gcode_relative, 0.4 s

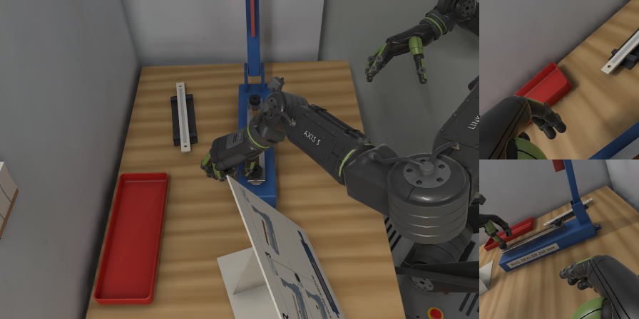R 276 78 132, -34 81 -47, 94 34 -10, 96, tips 15 -12 123, 21 106 124, 4 106 125, -13 107 122, -28 104 102. L 424 499 92, 0 -1 -100, -82 -57 1, 43, tips 17 -24 123, 24 -81 126, 6 -82 125, -10 -40 66, -22 -39 59. Base. Camera 25 915 839, 42 -47 -78, -78 -63 -5

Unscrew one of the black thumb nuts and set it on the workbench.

T1 G91 G1 X-0.4 Y0.2 Z0.1
T2 G91 G1 X-9.6 Y-18.6 Z0.1 A-0.2 B-0.2 C-14.3 S54.4
T2 M100 (thumb) -1.4 9.4 -0.1
M100 (base) 0.2 0.2 0.0
